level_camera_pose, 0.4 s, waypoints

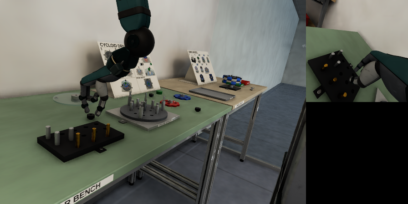R -151 208 575, -3 100 2, -93 -3 36, 10, tips 15 30 124, 15 65 125, 6 43 74. Base. Camera 297, 3 27 96, 99 -12 0
R462552394497600502407497536010t500500500i500500500m500500500 B500500500

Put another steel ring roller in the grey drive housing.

R452560382496600501403496523010i500499500
